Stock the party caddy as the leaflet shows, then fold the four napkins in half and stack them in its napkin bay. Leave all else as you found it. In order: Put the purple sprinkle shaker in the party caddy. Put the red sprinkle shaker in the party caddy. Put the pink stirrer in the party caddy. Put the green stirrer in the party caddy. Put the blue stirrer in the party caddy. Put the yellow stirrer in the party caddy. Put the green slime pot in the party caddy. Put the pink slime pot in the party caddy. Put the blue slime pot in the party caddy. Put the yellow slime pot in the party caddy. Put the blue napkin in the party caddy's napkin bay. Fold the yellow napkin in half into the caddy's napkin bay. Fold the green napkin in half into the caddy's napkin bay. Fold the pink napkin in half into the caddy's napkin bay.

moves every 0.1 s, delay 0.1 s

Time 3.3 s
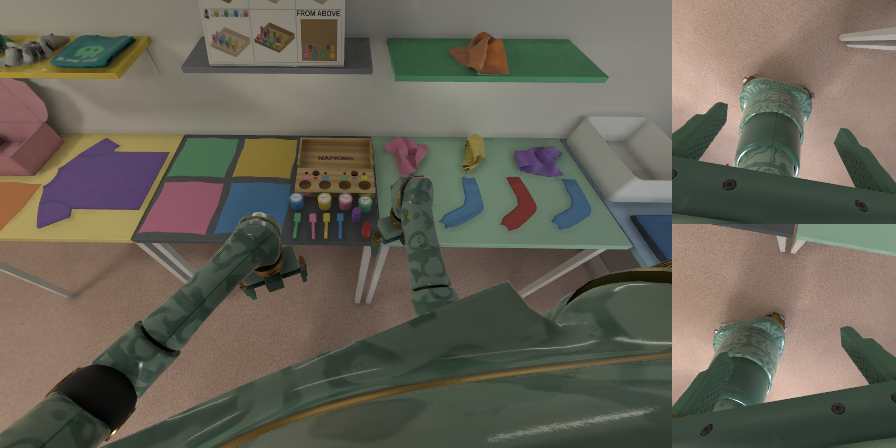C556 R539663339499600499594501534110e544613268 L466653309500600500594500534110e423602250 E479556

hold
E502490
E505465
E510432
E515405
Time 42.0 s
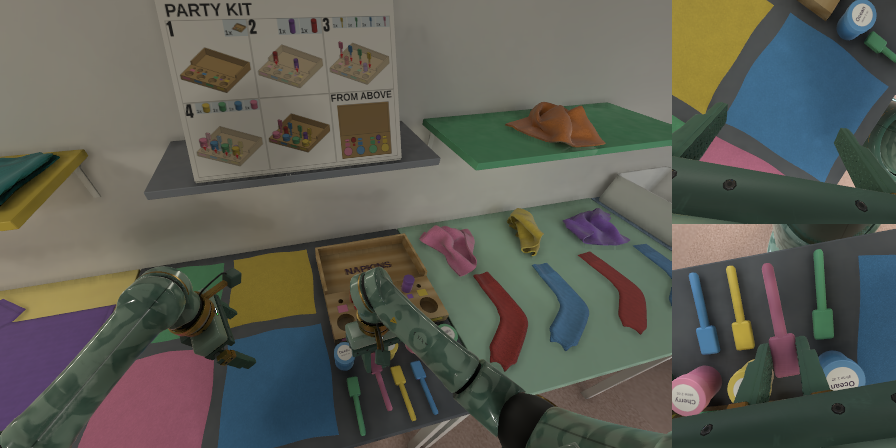C542 R521660309506598480404500473025e567615268 L451637314529594518552500415110e401604243 E488542

R492487514517502504500
R492486514517502504500
R493486514516501504500
R493486514516501504500e496504484
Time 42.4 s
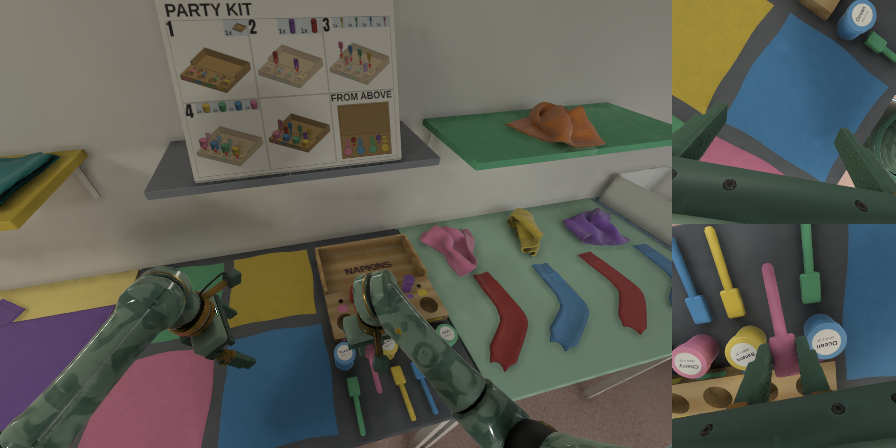C542 R518654315500600505403501475025e564617260 L451637314529594518553500415110e401604243 E488542

R493486514517502504500
R493485514517502504500
R493485514516502504500
R493487514516502505500
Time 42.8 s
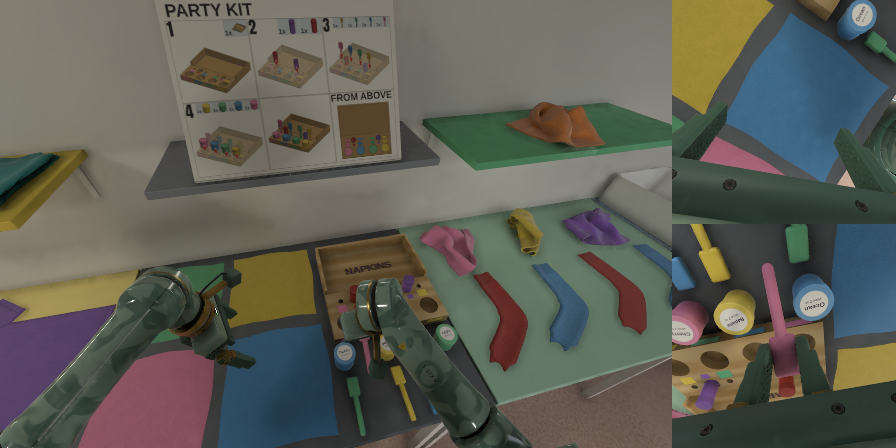C542 R514647322494595530402500479025e561619253 L451637314529594518553500415110e401604243 E488542

R493489516517501504500
R492491519517501504500
R492494522517500504500
R492496523517500503500
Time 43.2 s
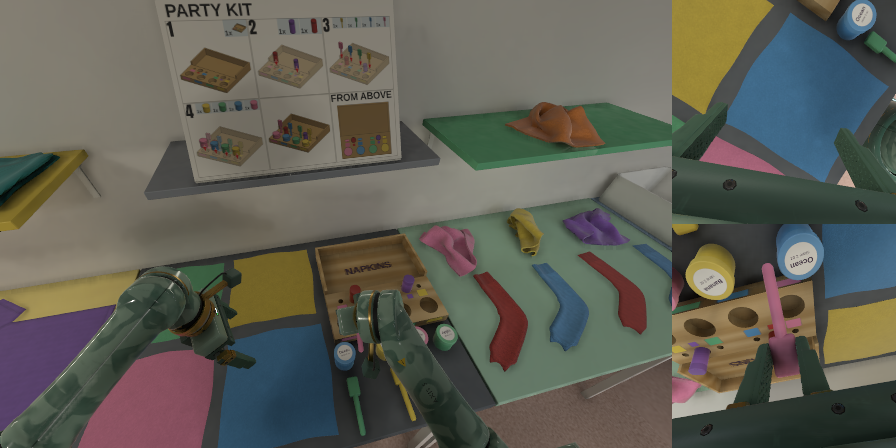C542 R511644331489584552402500480025e558620246 L451637314529594518553500415110e401604243 E488542

R491498524517500503500
R491498524517500504500
R492498524517500504500
R492498523517500504500
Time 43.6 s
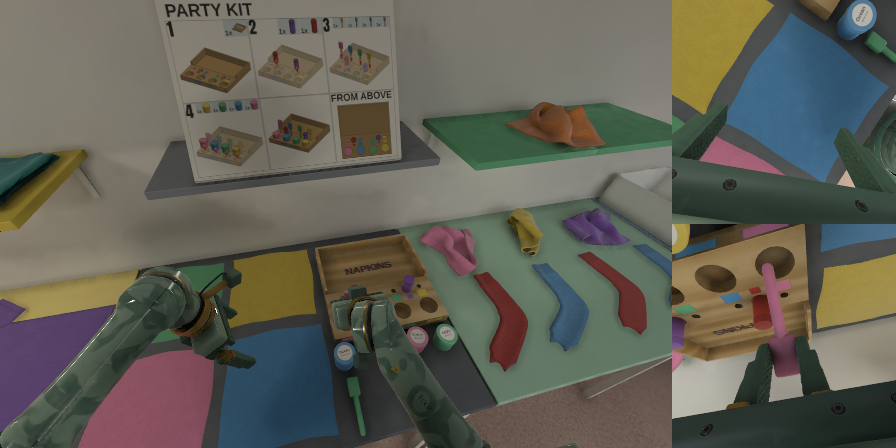C542 R508643342486568572402500481025e556620243 L451637314529594518553500415110e401604243 E488542

R492498523517499504500
R492499522516499503500
R493501520515500503500
R494506515509500502500
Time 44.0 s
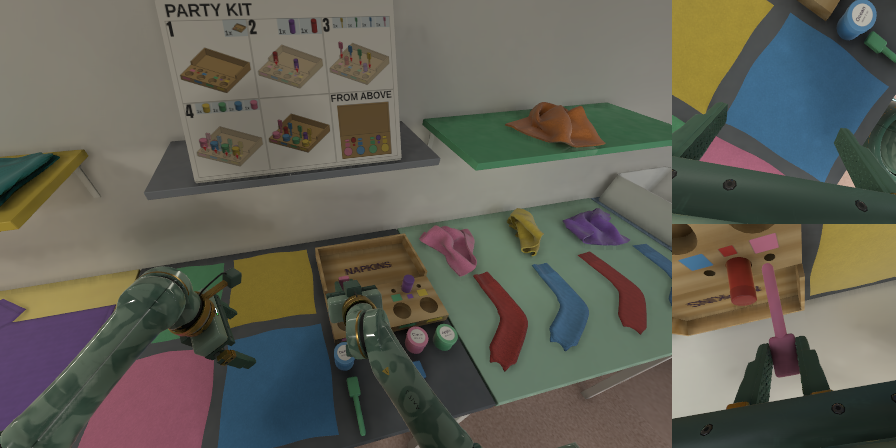C542 R504642352483548586402500480025e553619243 L451637314529594518553500415110e401604243 E488542

R496511509
R499511506
R500509504
R500505502
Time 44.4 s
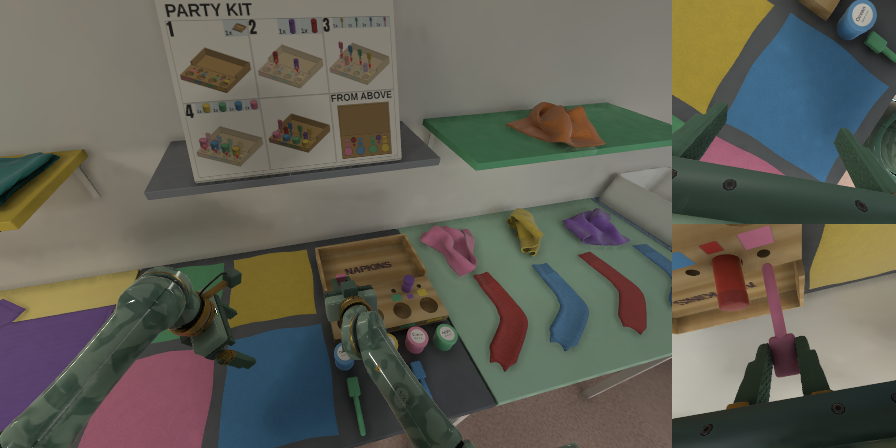C542 R503647355482546587402500480025e551619245 L451637314529594518553500415110e401604243 E488542

R500502500
hold
hold
R500502500
R500504500
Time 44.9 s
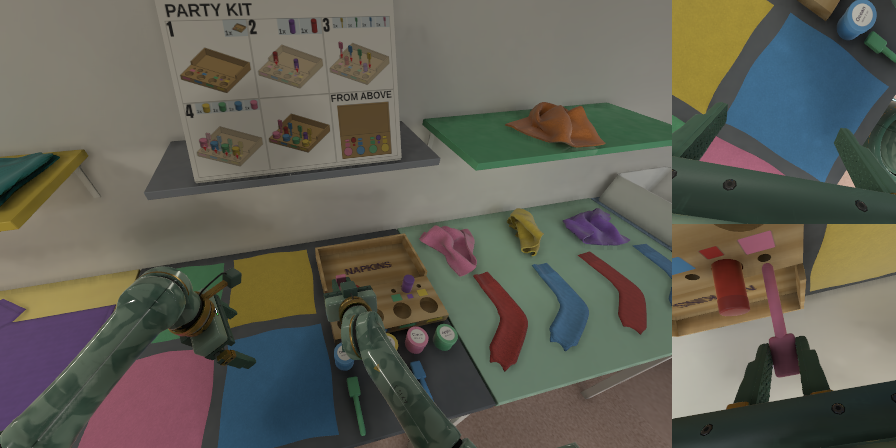C542 R503648355482546587402500480025e551619245 L451637314529594518553500415110e401604243 E488542

R501504500
R501504500
R500505500
R500505500
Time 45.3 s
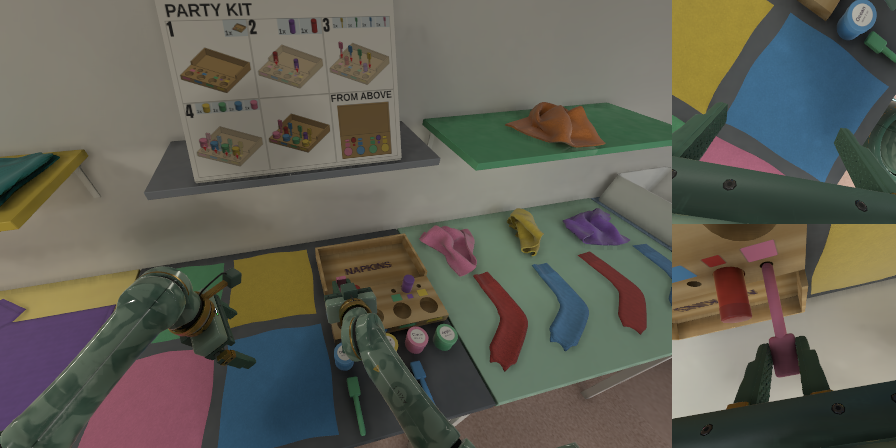C542 R503650355482546587402500480025e550619245 L451637314529594518553500415110e401604243 E488542

R500504500
R500504499
hold
hold
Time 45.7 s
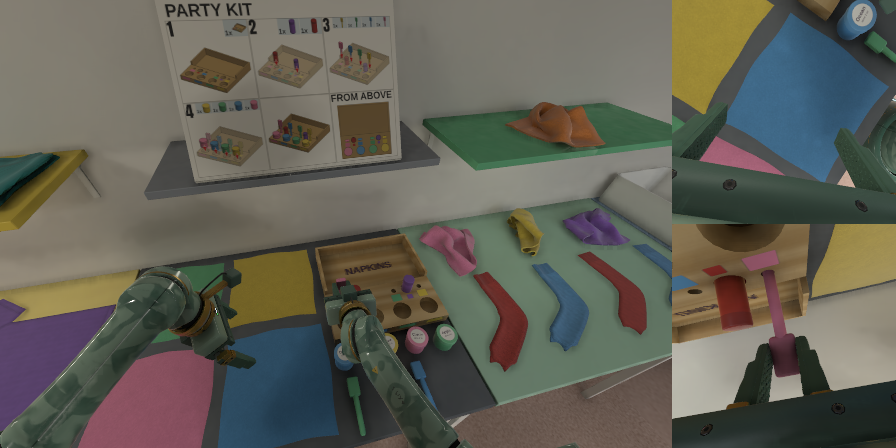C542 R503652355482546587402500480025e550619245 L451637314529594518553500415110e401604243 E488542

R500500500
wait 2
R500502500
R500505500e503500502
R500506499e506500503
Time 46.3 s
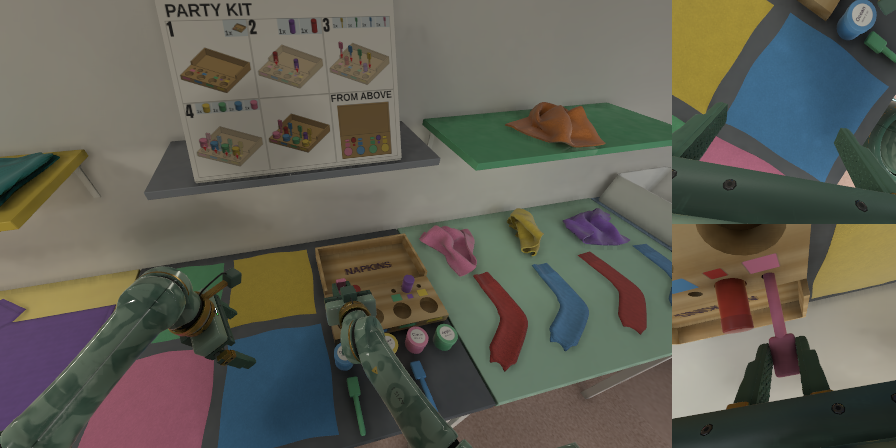C542 R503653355482546587402500480025e550619246 L451637314529594518553500415110e401604243 E488542

R500506499e505500503
R500504500
R500501500
hold
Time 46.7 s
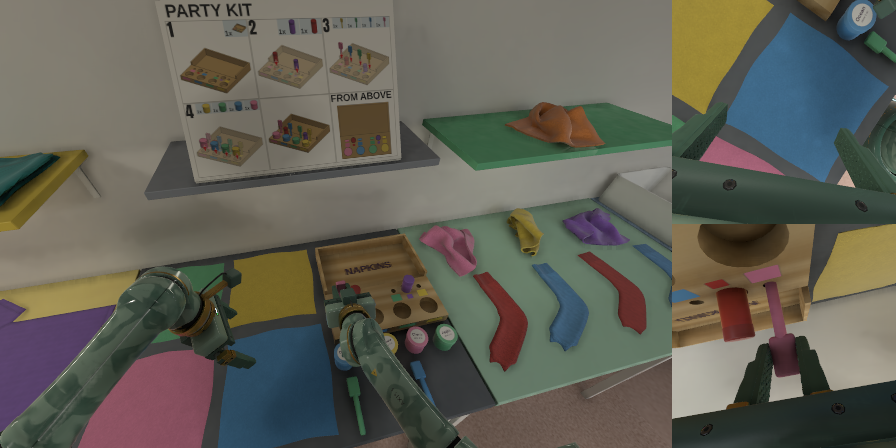C542 R503654355482545587402500480025e552619247 L451637314529594518553500415110e401604243 E488542

hold
R500501500500500500517
hold
hold
hold
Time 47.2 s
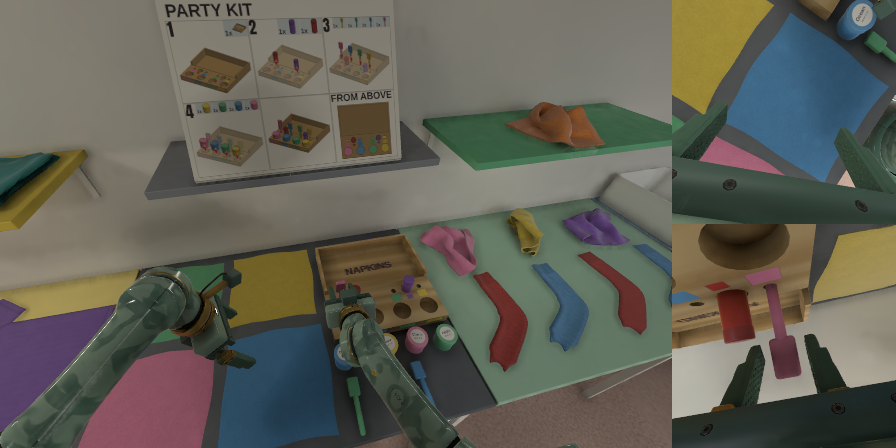C542 R503655355483546587402500480042e551619247 L451637314529594518553500415110e401604243 E488542

hold
hold
hold
hold
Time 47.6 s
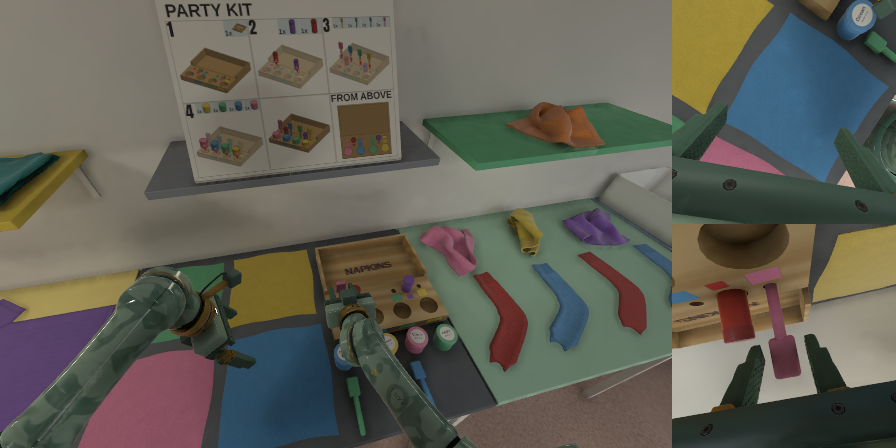C542 R503655355482545587402500480042e551619247 L451637314529594518553500415110e401604243 E488542

R503496490
R505493480
R505492474499500500500
R505493474496500499500
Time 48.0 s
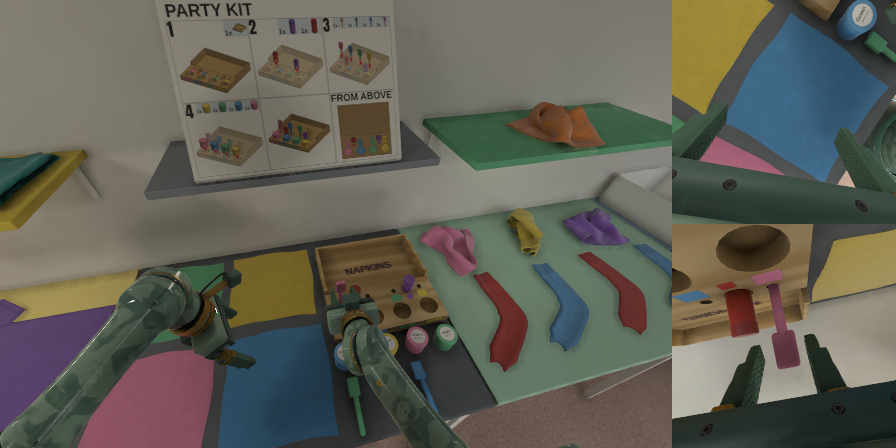C542 R505652348482546587402500480042e554620240 L451637314529594518552500415110e401604243 E488542

R504496477491500498500
R503500480485501497500
R502501482483501496500
R502501481482500496500
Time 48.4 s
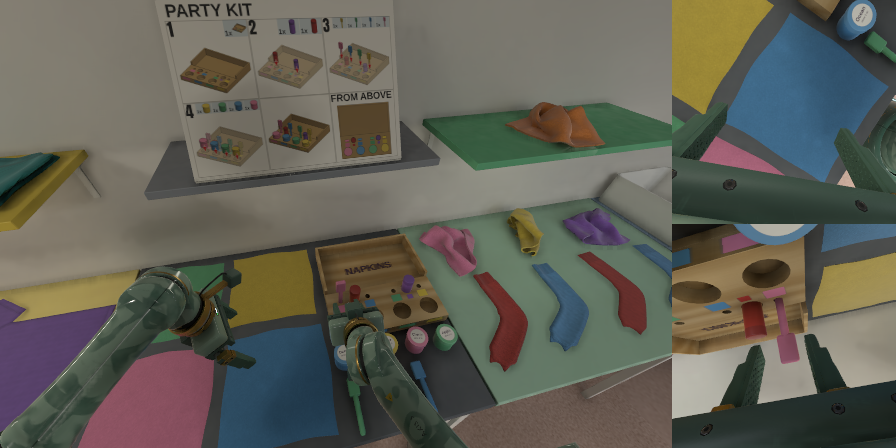C542 R506652338485562577402500481042e558620238 L451637314529594518553500415110e401604243 E488542

R502501481482500497500
R502501481482500497500
R502500480481500496500
R501500480481501496500
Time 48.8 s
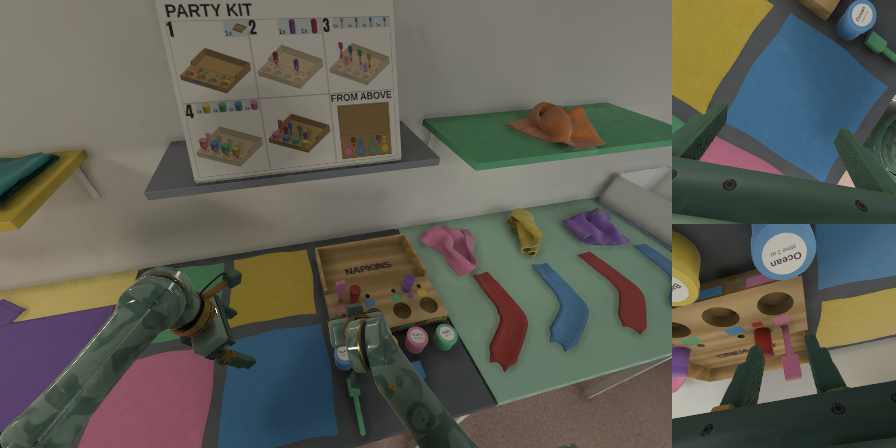C542 R507652330488581557402500481042e557620242 L451637314529594518553500415110e401604243 E488542

R501500480482501496500
R502500480482500496500
R503501480481500496500
R502503481481501497500
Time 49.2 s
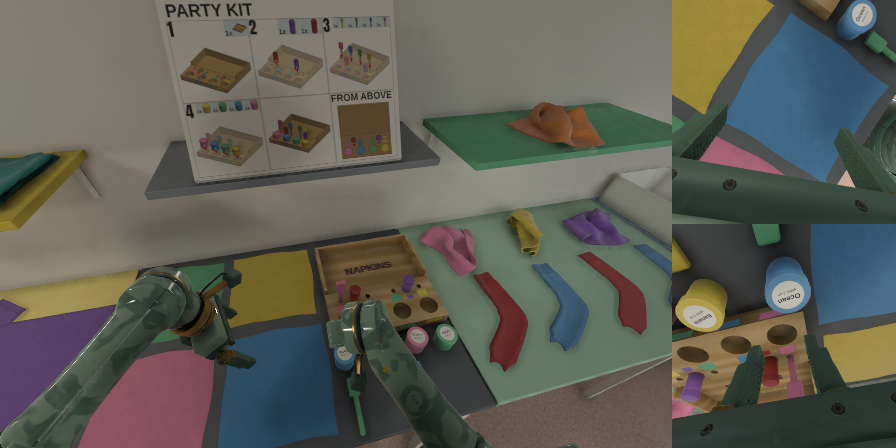C542 R508652320494594533402500481042e556619248 L451637314529594518553500415110e401604243 E488542

R502506482482501497500
R502509483482500496500
R502511483481500496500
R502512484481501497500
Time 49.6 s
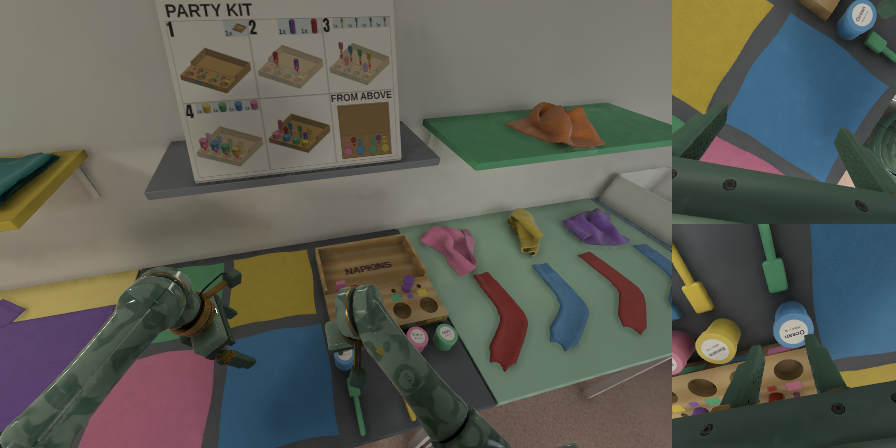C542 R509656313499600507402500482042e556618256 L451637314529594518553500415110e401604243 E488542

R502512485482501497500
R502511484482500497500
R503511484482500497500
R503511484482500497500
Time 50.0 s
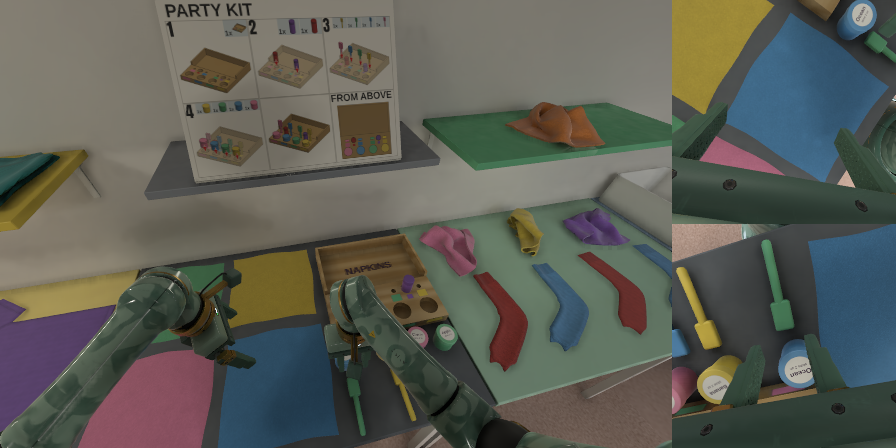C542 R509661306503598479402499483042e556616264 L451637314529594518553500415110e401604243 E488542

R502511486483501497500
R502511488484501497500
R501515491488500498500
R501519495494500499500
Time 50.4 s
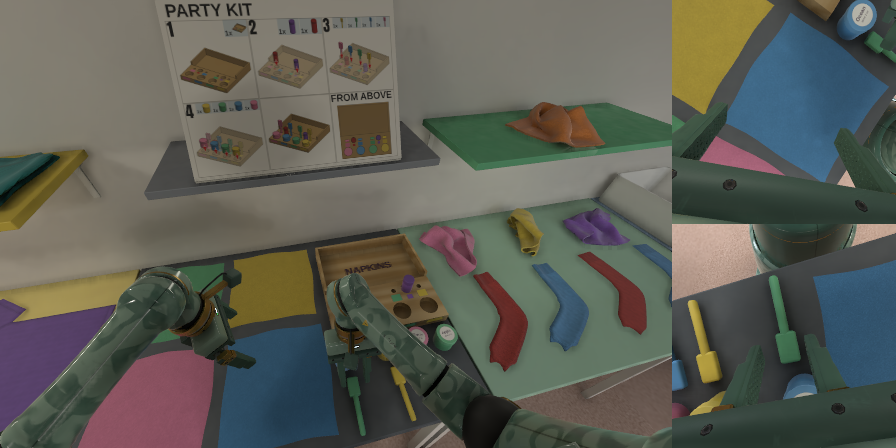C542 R510667300507590457401500483042e553615269 L451637314529594518553500415110e401604243 E488542

R500520499e489501496
R500520501500500500500
R500515501
R499510499
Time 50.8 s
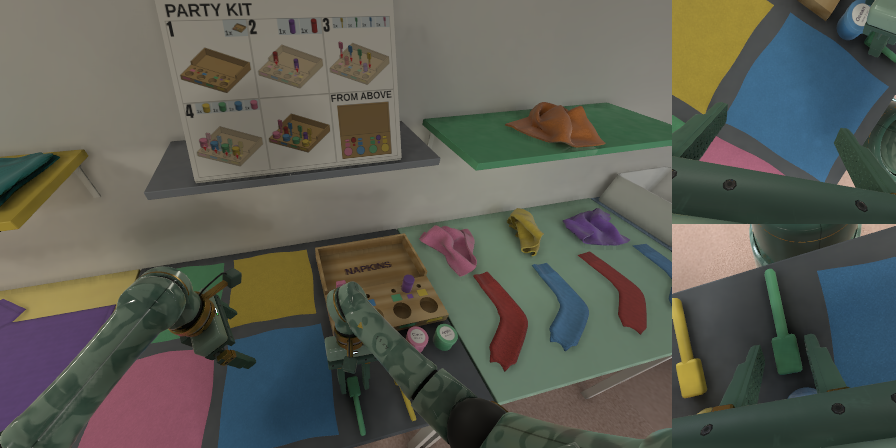C542 R510675300507589455401500483042e549615267 L451637314529594518553500415110e401604243 E488542

R500505499
hold
hold
R500500500500500500472
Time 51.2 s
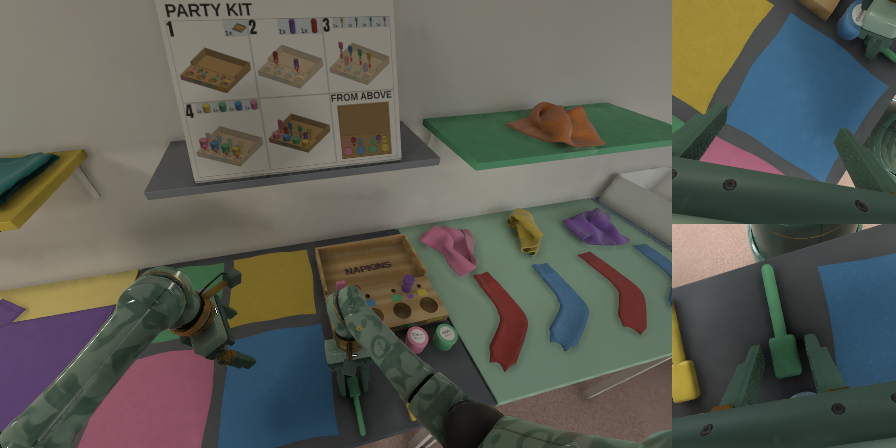C542 R510676300507589455401500483042e548615266 L451637314529594518553500415110e401604243 E488542

hold
hold
hold
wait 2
R500489500
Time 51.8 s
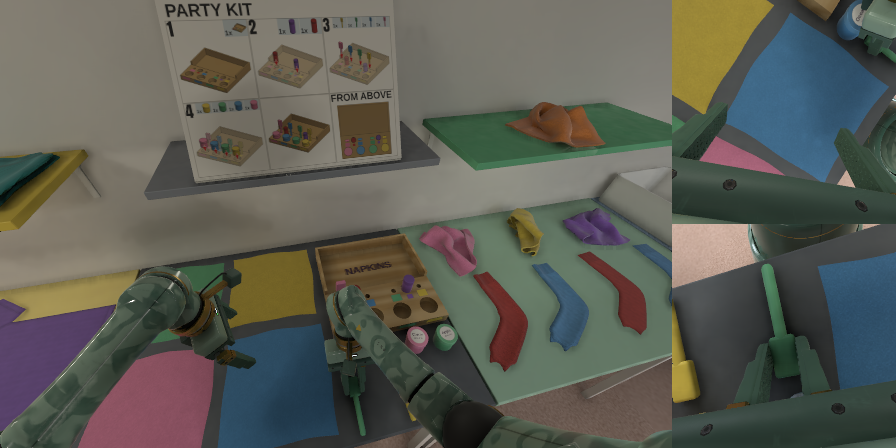C542 R510676300507589455401500483025e548615267 L451637314529594518553500415110e401604243 E488542

R500479501
R503474502501500500500
R505474504503500501500
R508479510508500502500
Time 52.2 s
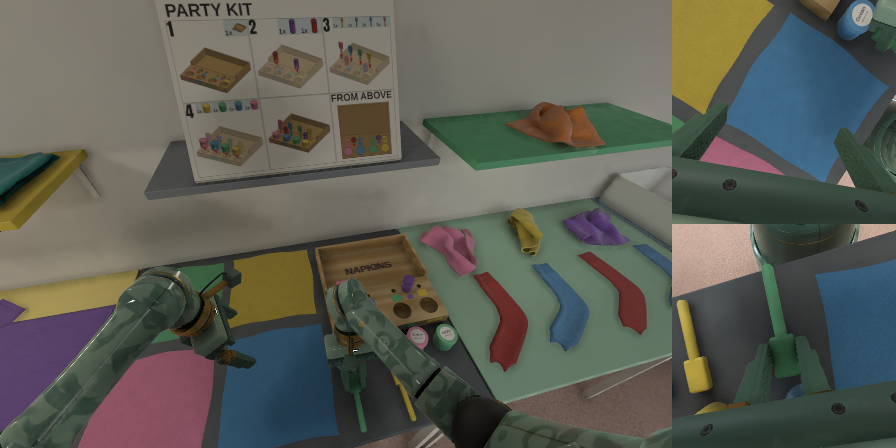C542 R511668301507590457401500483025e555615269 L451637314529594518553500415110e401604243 E488542

R511484514513499502500
R513486517516499503500
R515487518516500503500
R515487518516500503500
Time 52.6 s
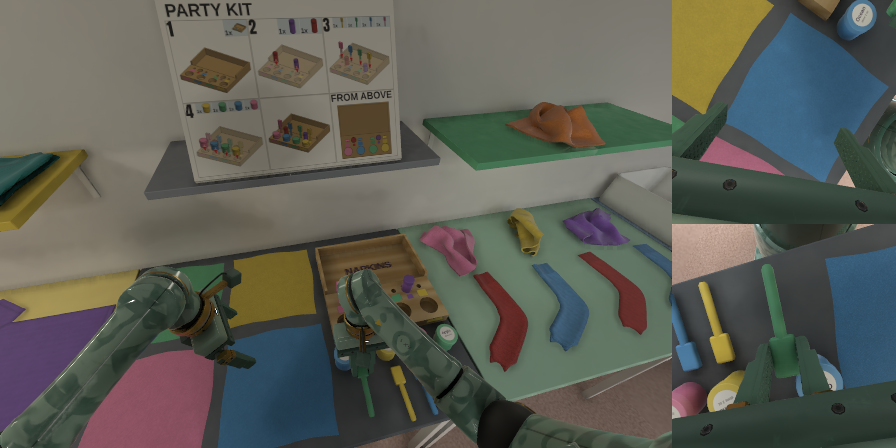C542 R516660307503597477402499483025e562616265 L451637314529594518552500415110e401604243 E488542

R515487519517499503500
R515486519517499502500e510503485
R514486518516500502500e509503485
R514486519517500503500e506503482
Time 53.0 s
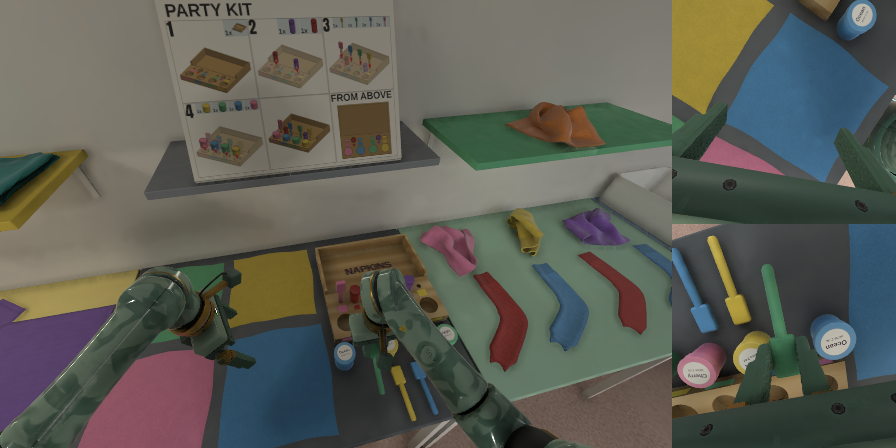C542 R522655316499600501402499482025e566618258 L451637314529594518552500415110e401604243 E488542

R515486519517499503500
R515486518517499503500
R515485518517500503500
R513486519516500503500
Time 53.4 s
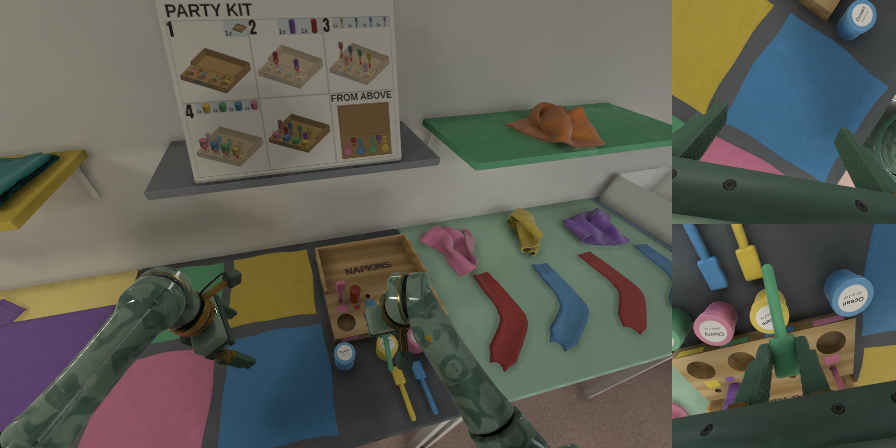C542 R529648324494596527402499480025e567619249 L451637314529594518552500415110e401604243 E488542

R512489520517499503500
R511492523517500503500
R510495526517500503500
R509497528517500503500
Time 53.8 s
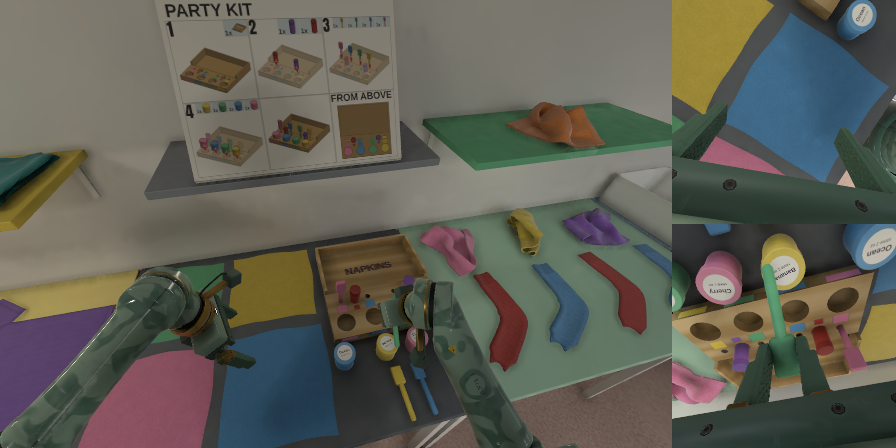C542 R534644334489586550402500480025e565619242 L451637314529594518553500415110e401604243 E488542

R508498528517500504500
R508499528517500504500
R507498527517500503500e504500497
R501493526515500503500e544494516
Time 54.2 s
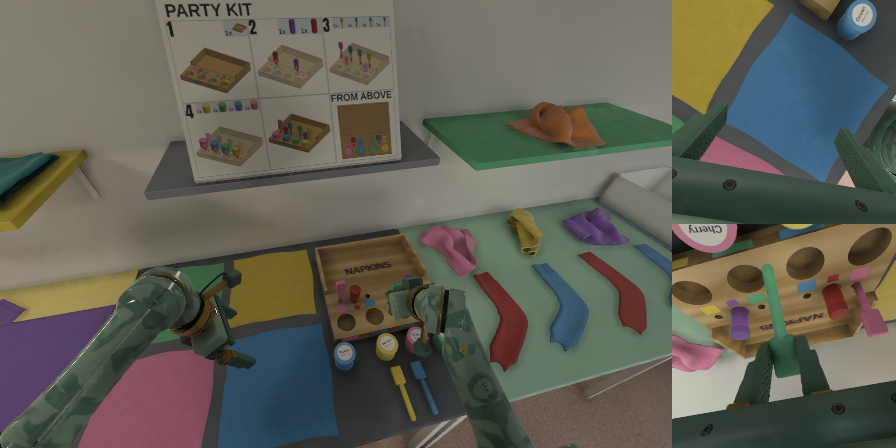C542 R538643347486570570402500480025e565619240 L451637314529594518553500415110e401604243 E488542

R501497517511500503500e585480534
R507505508507499502500e571477528
R508505507506499502500e534486513
R505501513508499502500
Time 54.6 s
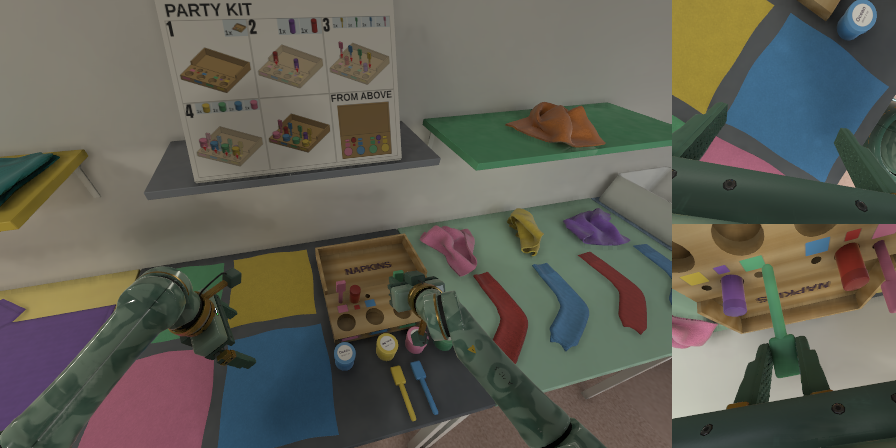C542 R540643354484558580402500480025e589613249 L451637314529594518553500415110e401604243 E488542

R505501520512500502500
R505504519511500502500e495502502
R503509512e502498508
R501511508e502498509
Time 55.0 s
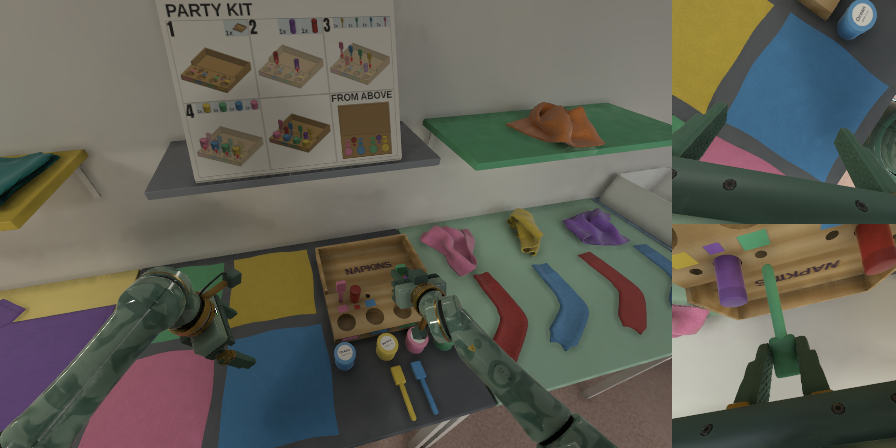C542 R542644361482546587402500480025e589613251 L451637314529594518553500415110e401604243 E488542

R499510505e500499507
R499507503500500500500e501499505
hold
hold
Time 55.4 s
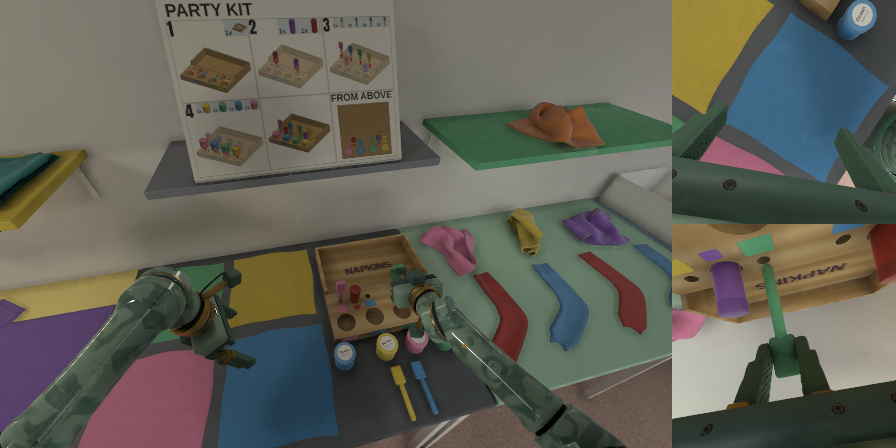C542 R542648363482545587402500480025e589613254 L451637314529594518553500415110e401604243 E488542

hold
hold
R501502499
R502504499e503498501
R501504499e504497503
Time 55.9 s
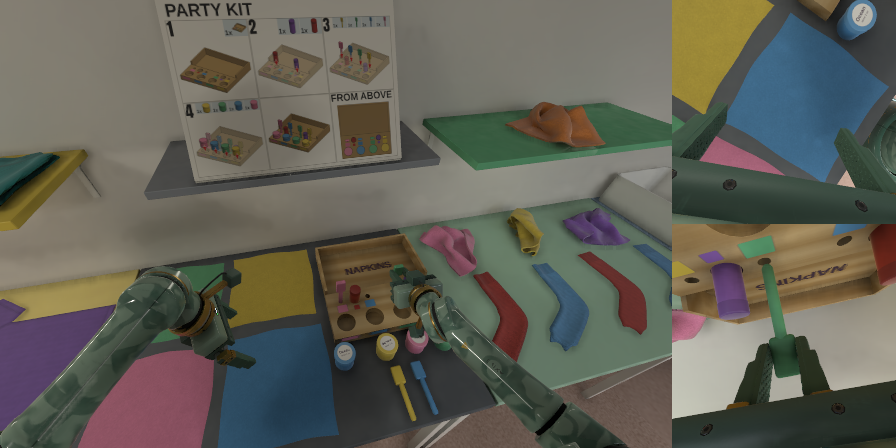C542 R543649363482545587402500480025e589612254 L451637314529594518553500415110e401604243 E488542

R501504500e503498503
R500504500
R500504500
hold
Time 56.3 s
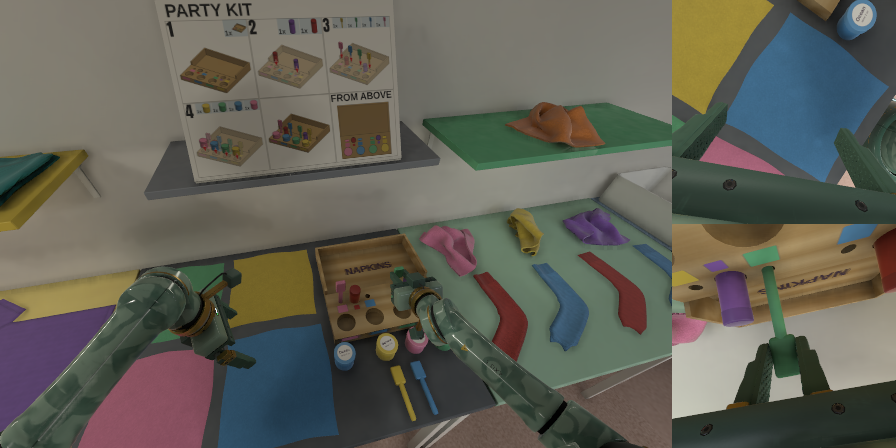C542 R543651363482545587402500480025e590612254 L451637314529594518553500415110e401604243 E488542

hold
hold
R500503499
R500506499
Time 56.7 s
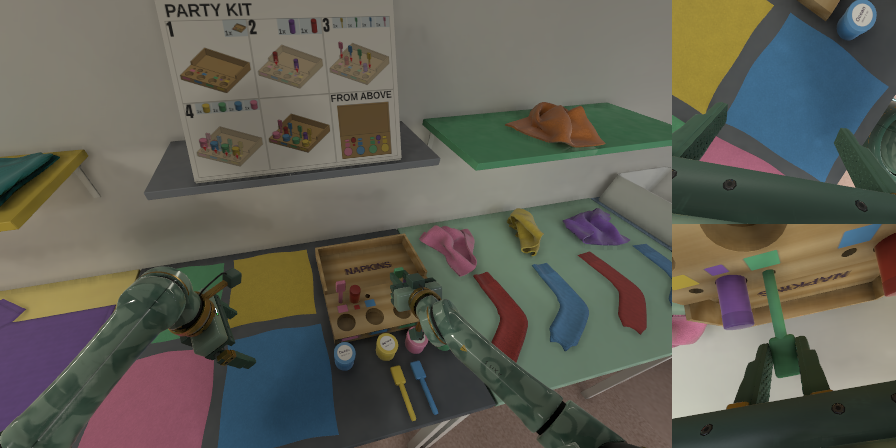C542 R543652363482545587402500480025e589612254 L451637314529594518553500415110e401604243 E488542

R499507499
R500506499
hold
R500501500
